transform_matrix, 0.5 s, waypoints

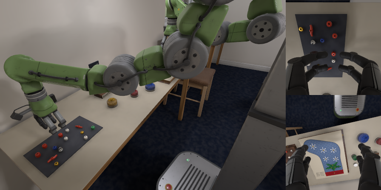R 451 -246 206, 0 0 -100, 0 100 0, 126, tips 18 -74 147, 18 74 147, -18 74 147, -18 -74 147. L 490 499 65, 0 -1 -100, 99 16 0, 26, tips 18 21 131, 18 -21 130, -18 -20 131, -18 21 131. Base. Camera -62 567 495, 57 -61 -55, -74 -67 -2
right matrix: -1.000 0.000 0.001 0.451 0.000 1.000 0.000 -0.246 -0.001 0.000 -1.000 0.206; gripper: 0.126; thumb: 0.018 -0.074 0.147; index: 0.018 0.074 0.147; middle: -0.018 0.074 0.147; ring: -0.018 -0.074 0.147
left matrix: -0.162 0.987 0.000 0.490 0.987 0.162 -0.010 0.499 -0.010 -0.002 -1.000 0.065; gripper: 0.026; thumb: 0.018 0.021 0.131; index: 0.018 -0.021 0.130; middle: -0.018 -0.020 0.131; ring: -0.018 0.021 0.131
base: 0.000 0.000 0.000

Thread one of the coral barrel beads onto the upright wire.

right matrix: -1.000 0.000 0.000 0.451 0.000 1.000 0.000 -0.246 0.000 0.000 -1.000 0.206
left matrix: -0.163 0.987 0.004 0.487 0.987 0.163 0.001 0.538 0.000 0.004 -1.000 0.036; gripper: 0.027; index: 0.018 -0.021 0.131; middle: -0.018 -0.021 0.131
